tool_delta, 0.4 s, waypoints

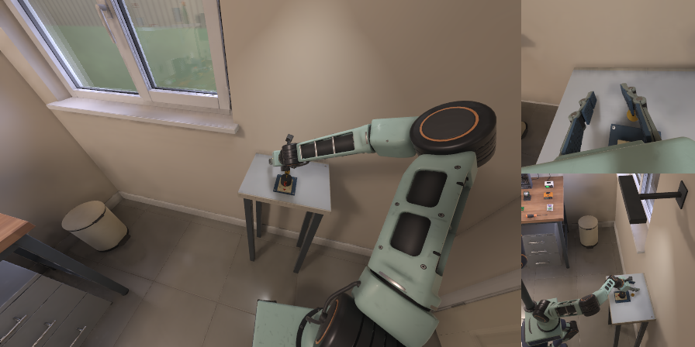R 88 536 663, -6 69 72, 100 0 9, 57. Base. Camera 585, 0 68 73, 100 0 0

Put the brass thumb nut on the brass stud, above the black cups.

R507500483500500500513 B500500500
